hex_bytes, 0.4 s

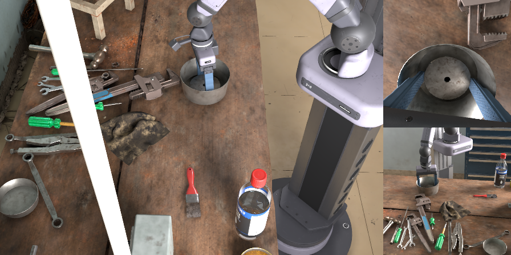R 40 1079 1068, 7 100 1, -23 1 97, 99. Camera 1104, 0 77 63, 100 0 0

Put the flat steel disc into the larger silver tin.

8098048628047F88001B7
